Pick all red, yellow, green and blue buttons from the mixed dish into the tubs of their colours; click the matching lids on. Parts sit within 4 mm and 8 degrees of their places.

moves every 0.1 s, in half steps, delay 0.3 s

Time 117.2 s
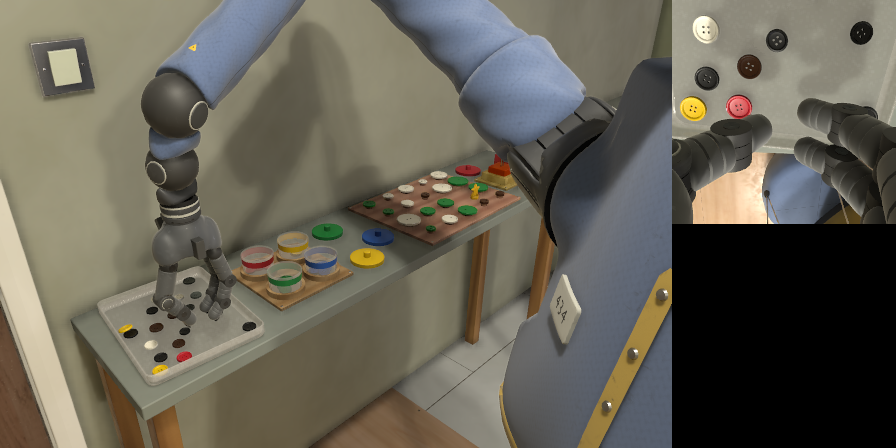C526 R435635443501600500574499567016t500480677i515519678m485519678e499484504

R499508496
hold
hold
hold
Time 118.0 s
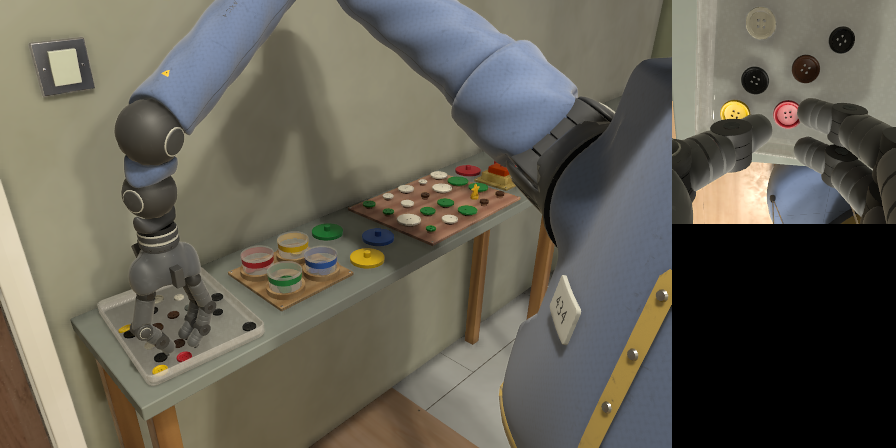C526 R429641436500600500572500570016t500480677i515519678m485519678e489491502

Rt500505500i500495500m500494500
Rt500505500i500495500m500494500
R502496499t500505500i500495500m500494500
R502496499t500505500i500494500m500499499
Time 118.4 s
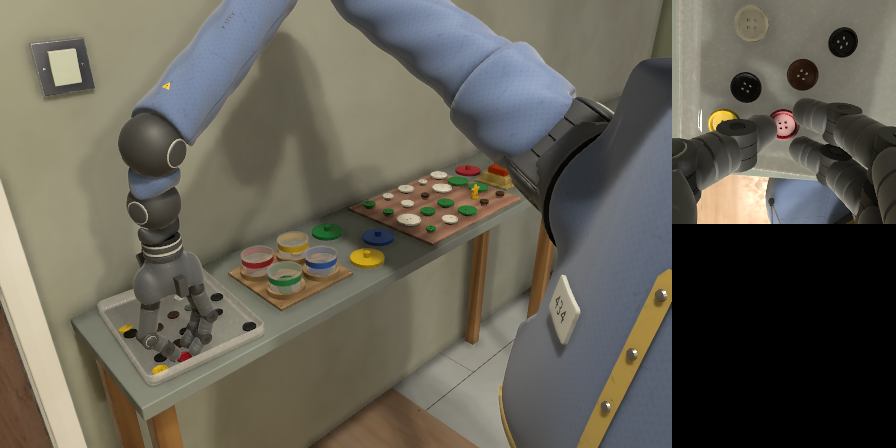C526 R429647437500600500572500570007t500485677i515514678m485514678e488494502

R502486499t500502499i500498499m500497498
R502472499t500505498i500496498m500495498
R504450505t500505497m500494498
R507438510
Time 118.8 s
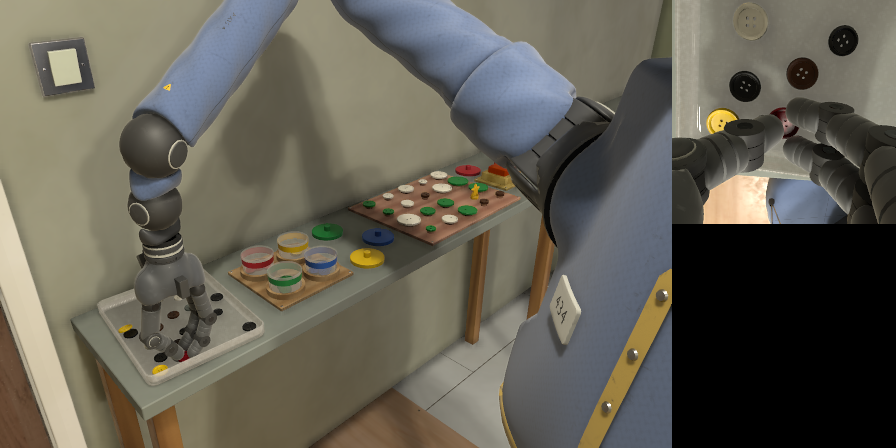C526 R430647437500600500572500570000t500488677i515510679m485510679e488494502

R506454508
Ri500496498
R500498500t500507497
hold
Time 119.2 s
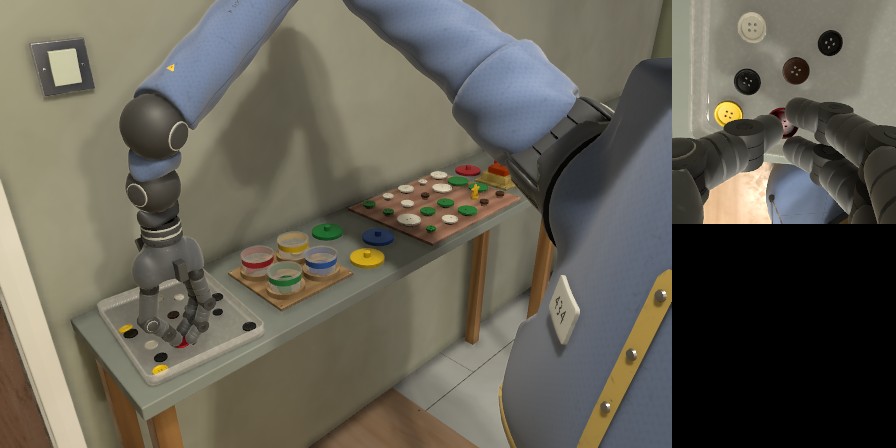C526 R430638438500600500572500570000t500488677i515510678m485510679e493489503

R503494500t500505498i500497498m500495498
R508478511500498500500
R513464528500496500500t500504498i500497499m500496498
R522460556500488500500e559502546
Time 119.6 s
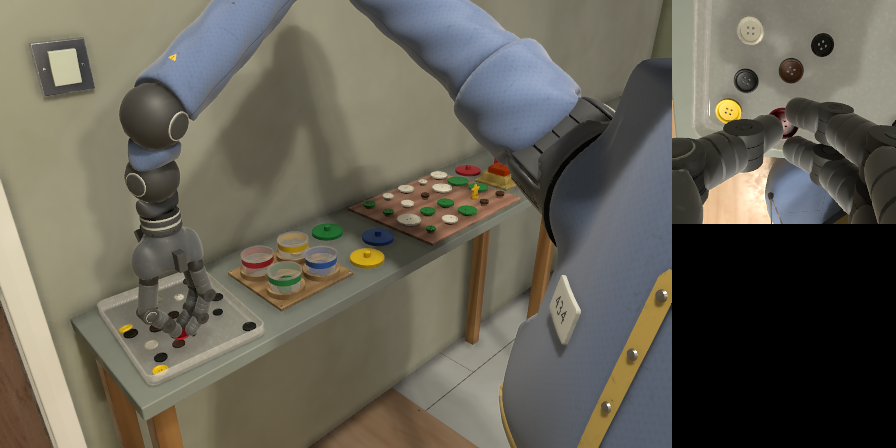C526 R430636439500600500572500570000t500488677i515510678m485510679e494488503

R530468580500482500500
R536480595500478500500
R538486601502478499500
R538492604502476499500t500505498
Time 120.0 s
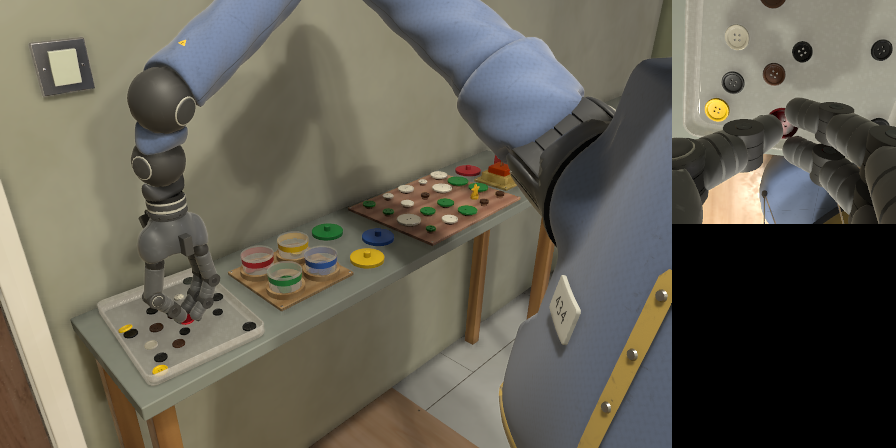C526 R433630448500600500567500574000t500488677i515510678m485510678e507488512

R536494605503476498500
R538498604503476498500m500496499e574538552
R538500604503478500500e577540550
R539508606503478500500e575540544
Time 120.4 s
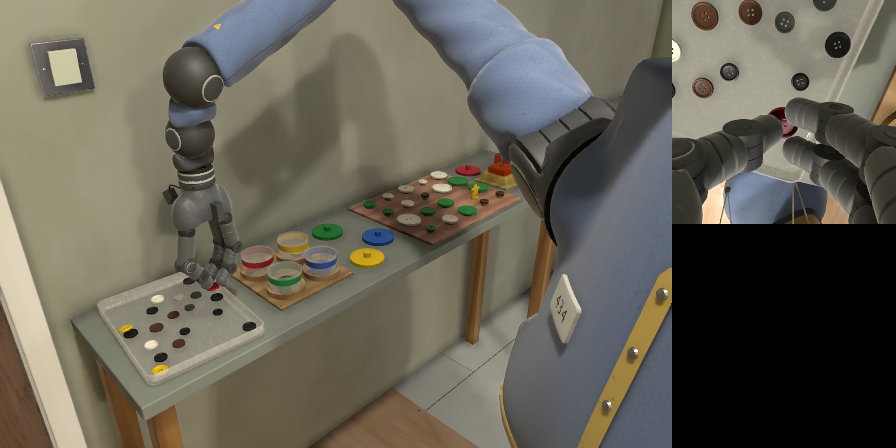C526 R439628466500600499556501583000t500488677i515510678m485510678e520491522

R536510603503476500500
R533518588503476498500
R525522571503478498500
R517526547504486499500
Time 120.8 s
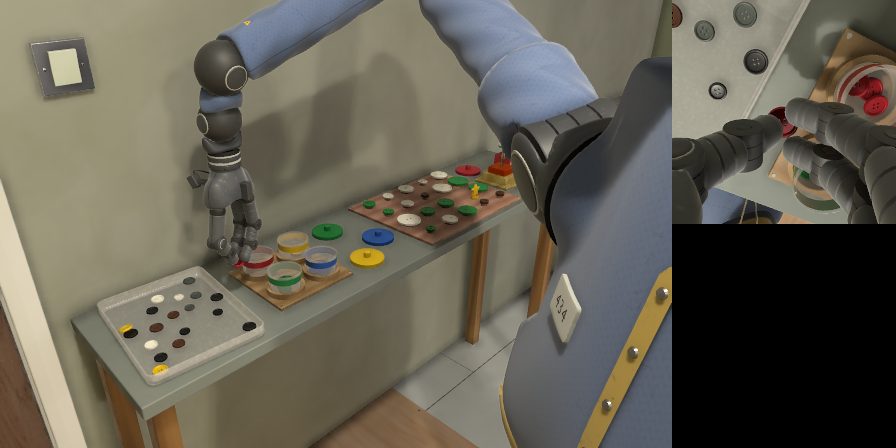C526 R447629491499600499540501592000t500488677i515510678m485510678e541501534

R509524526503494500500m500496498
Rt500502499i500500499m500499499
Rt500497499i500505499m500504499
Rt500493500i500508500m500508500
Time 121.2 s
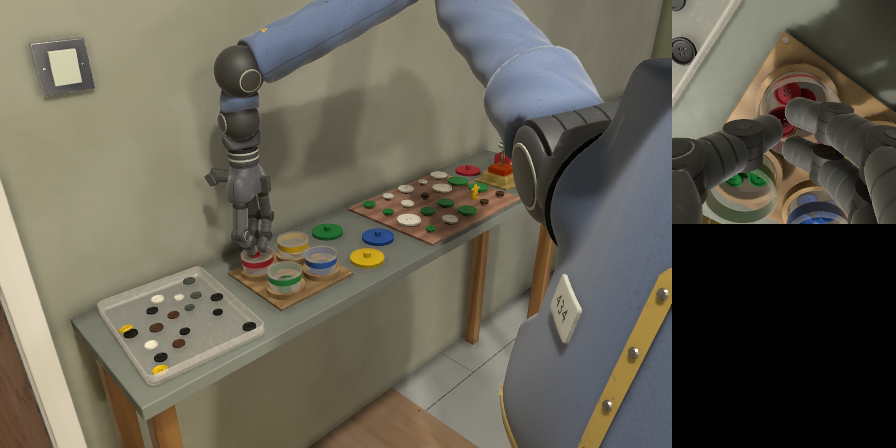C526 R451634504500600499528501596000t500488677i515510678m485510678e546504537

Rt500492500i500508500m500509500
R502496499i500505501
Rt500498500m500503500
R502494499
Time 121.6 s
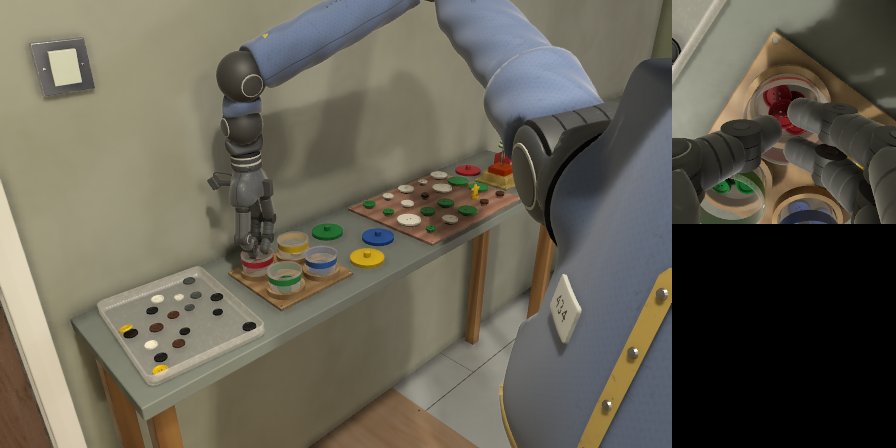C526 R452635505500600500527500596005t500485676i515513677m485512678e546505537

R497484492500498500500
R486474485500496500500
R469470471500490500500
R452476456500486500500
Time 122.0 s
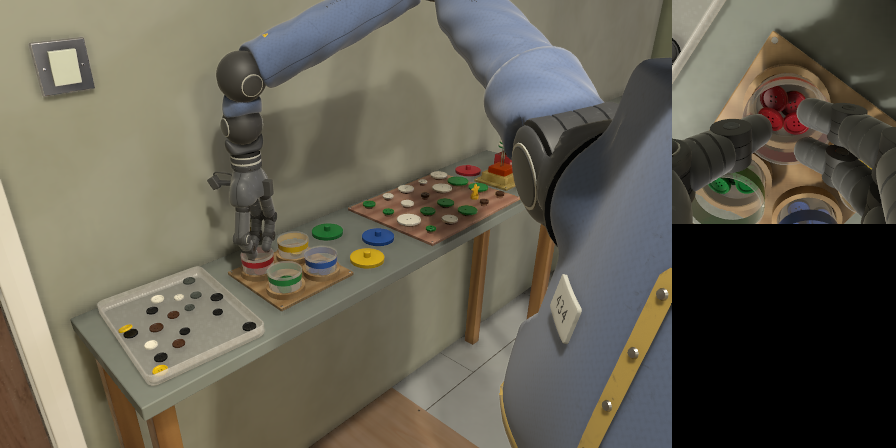C526 R452635505500600500527500596016t500480676i515518678m485519678e546505537

R437484442500482500500
R431490434500482500500
R427494432498480501500
R426496430498480501500
